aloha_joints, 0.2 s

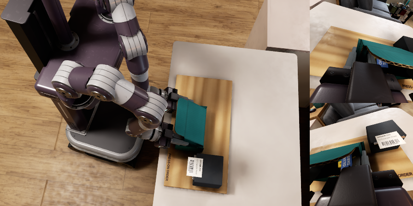R joints 5 59 42 100 -13 -86 -3, 474 -177 95, 89 14 -43, 14 -99 -3, 7. L joints -52 48 63 65 66 -62 -3, 450 -20 95, 88 17 -44, 21 -98 3, 30. Torso joints 756. Base. Camera 486 -623 1521, -12 37 -92, 95 30 0
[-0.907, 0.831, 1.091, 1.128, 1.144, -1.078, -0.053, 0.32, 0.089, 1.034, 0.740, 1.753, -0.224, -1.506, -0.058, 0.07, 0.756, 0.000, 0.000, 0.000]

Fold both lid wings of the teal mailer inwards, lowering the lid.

[-0.925, 0.801, 1.101, 1.157, 1.154, -1.081, -0.056, 0.32, 0.086, 1.038, 0.737, 1.749, -0.223, -1.496, -0.057, 0.00, 0.756, 0.000, 0.000, 0.000]
